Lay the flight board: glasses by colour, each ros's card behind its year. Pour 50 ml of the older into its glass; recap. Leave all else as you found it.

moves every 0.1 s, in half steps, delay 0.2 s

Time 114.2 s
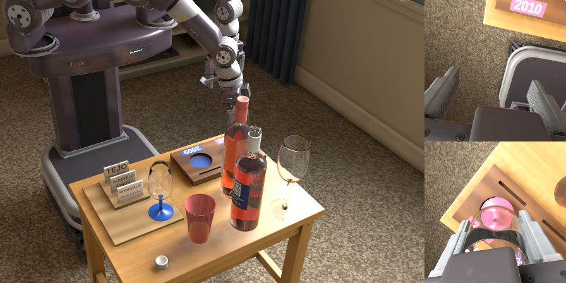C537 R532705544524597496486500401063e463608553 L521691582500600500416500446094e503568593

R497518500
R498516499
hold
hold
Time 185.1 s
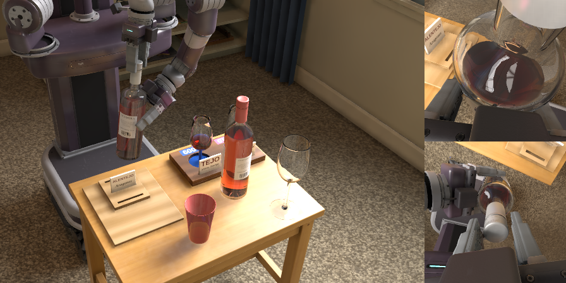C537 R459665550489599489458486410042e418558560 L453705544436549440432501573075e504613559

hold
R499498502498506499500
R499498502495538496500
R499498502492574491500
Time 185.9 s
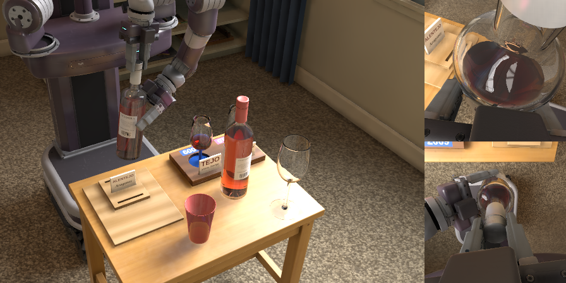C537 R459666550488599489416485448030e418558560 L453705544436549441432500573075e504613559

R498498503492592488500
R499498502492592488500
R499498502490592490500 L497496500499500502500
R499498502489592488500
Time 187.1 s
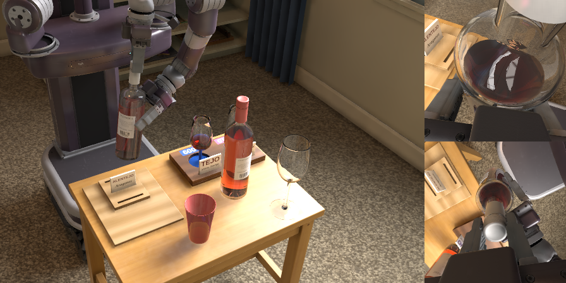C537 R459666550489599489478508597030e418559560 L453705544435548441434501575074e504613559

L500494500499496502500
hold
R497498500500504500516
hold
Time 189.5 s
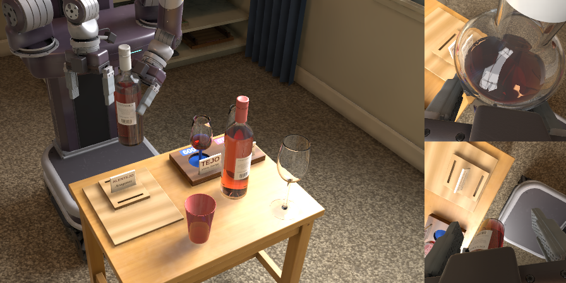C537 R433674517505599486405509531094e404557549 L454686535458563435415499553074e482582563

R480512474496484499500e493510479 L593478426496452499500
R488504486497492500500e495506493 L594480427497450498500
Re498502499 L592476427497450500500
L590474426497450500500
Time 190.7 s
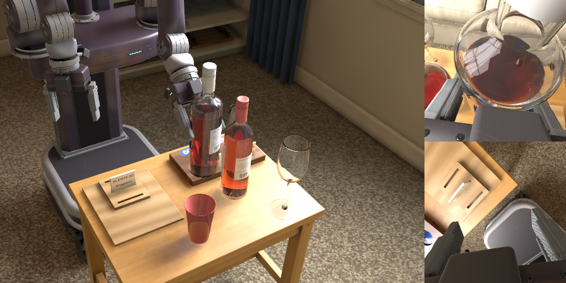C537 R426679508510598486401511509094e404559540 L512670483545563437419500442074e478578557

L557494448494450498500
L553518463496450499500
L549540478496452499500
L541566497497456498500
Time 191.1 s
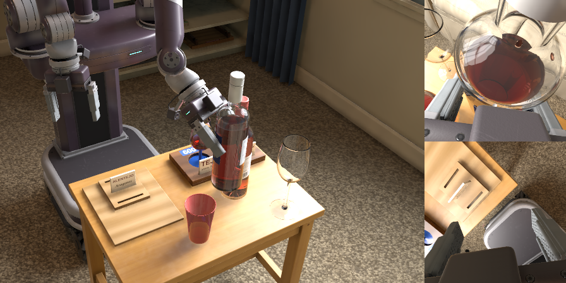C537 R426679507510598486401511509094e404559540 L526670471566563459447500415074e479592545

L534582512497460498500
L524584522498468499500
L514576524498476499500
L507556516498486499500
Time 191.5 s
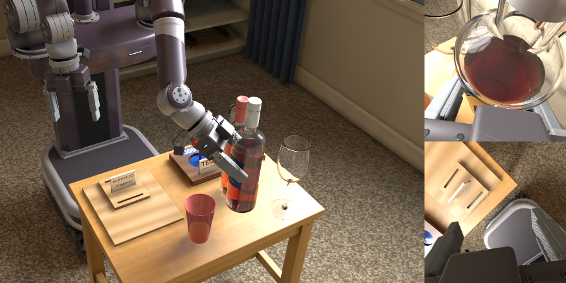C537 R426679507510598486401511509094e404559541 L534687471576562482478499402074e481614537

L502538507498494499500
L499520502
L499512502
hold
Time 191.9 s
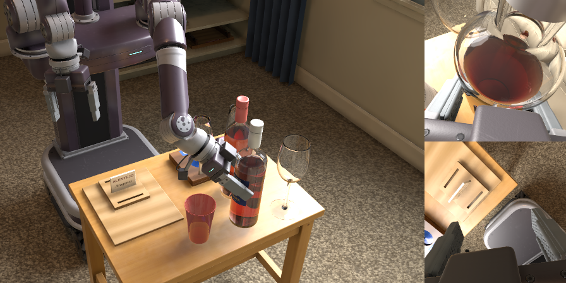C537 R426679508510598486401511509094e404559541 L536700474577562490487499401074e481625535

hold
hold
hold
hold
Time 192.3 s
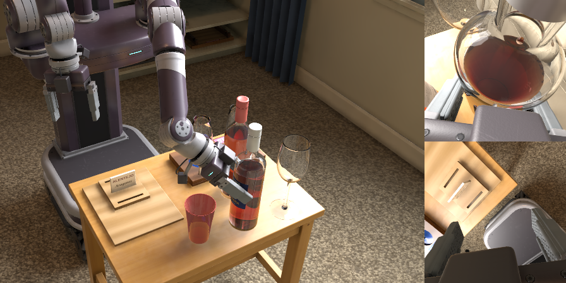C537 R426679508510598486401511509094e404559540 L536701474578562489487499401074e481626535

R502498504
hold
hold
hold
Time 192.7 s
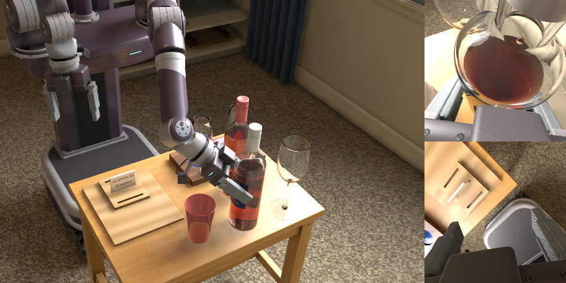C537 R426679508510598486401511509094e404559540 L536701474578562489487499401074e481626535

L502502501500500500520
L499498502
L485486503
L468470505
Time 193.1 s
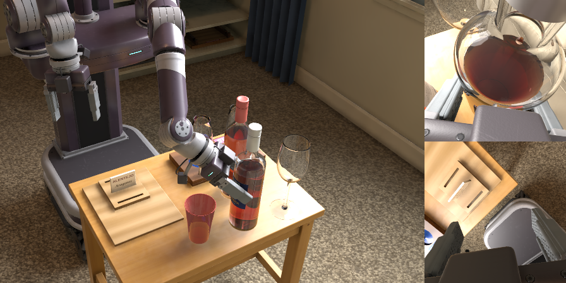C537 R426679508510598486401511509094e404559540 L536702473578562490487500401094e481626535

L457460506
L450456508
L447454509500500500500
L444450509
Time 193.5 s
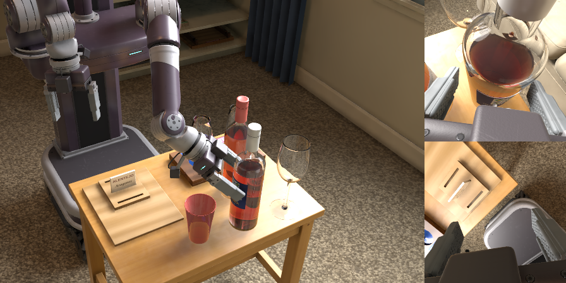C537 R426679508510598486401511509094e404559540 L530696474578562489487499401094e478620535

L438446510
L436444510
L448454507
L467470507
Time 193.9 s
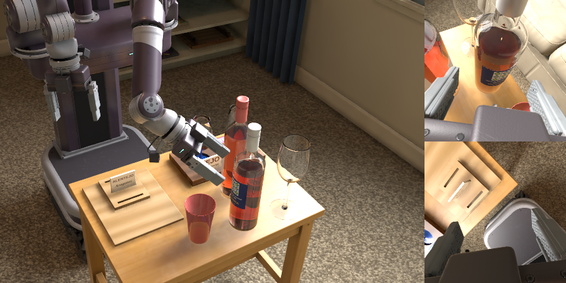C537 R426679508510599486401511509094e404559540 L515684476578562488486499401094e468606538

L483484505
R502498501
hold
hold
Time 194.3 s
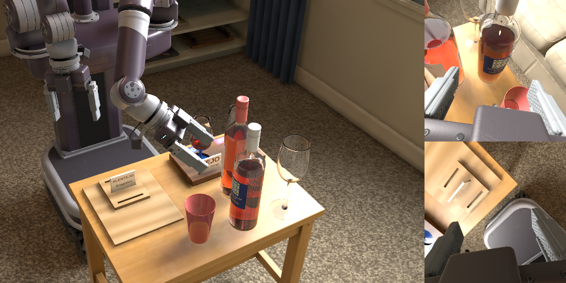C537 R426679508510598486401511509094e404559540 L509679477578562489487499401094e465603539

hold
hold
hold
hold
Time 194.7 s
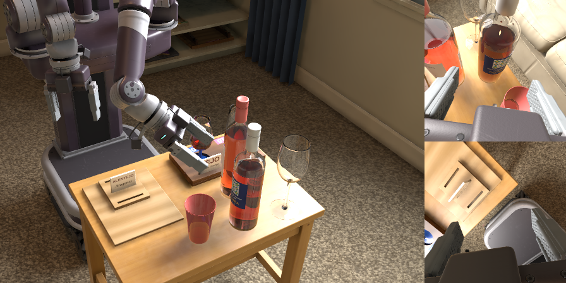C537 R426679508510598486401511509094e404559540 L509679477578562489487499401094e465603539

hold
hold
hold
hold
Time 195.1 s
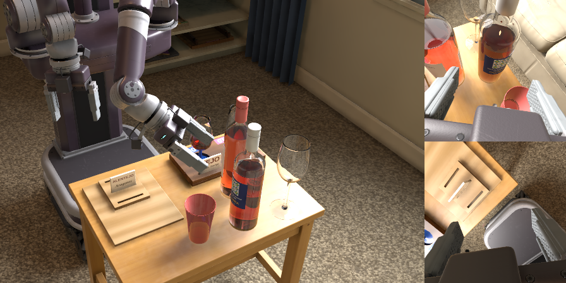C537 R426679508510598486401511509094e404559540 L509679477578562489487499401094e465603539

hold
hold
hold
hold
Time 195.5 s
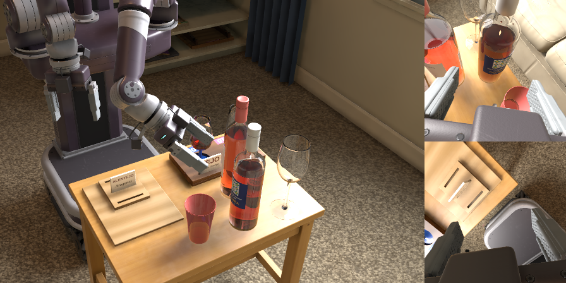C537 R426679508510598486401511509094e404559540 L509679477578562489487499401094e465603539

hold
hold
hold
hold
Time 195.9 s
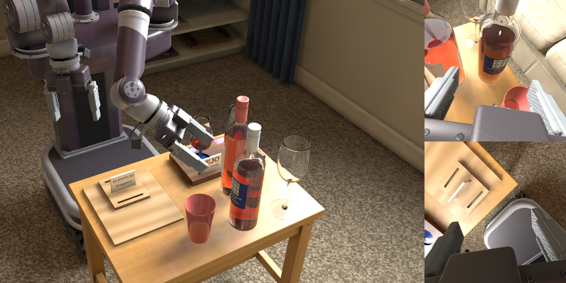C537 R426679508510598486401511509094e404559540 L509679477578562489487499401094e465603539

done
